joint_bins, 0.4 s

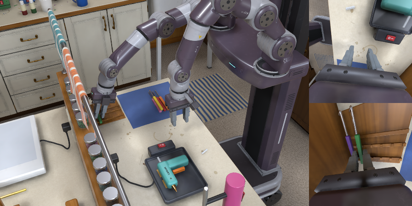R joints -13 86 -3 37 -6 42 -74, 693 -64 830, 32 0 -95, -95 -2 -32, 18. L joints -3 36 13 109 0 23 -86, 429 173 899, -1 0 -100, 100 2 -1, 40. Torso joints 728. Base. Camera 823 1033 1780, -25 -72 -64, -93 36 -4

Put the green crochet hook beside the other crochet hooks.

128 131 128 125 128 127 128 49 128 128 128 128 128 128 128 109 128 128 128 128
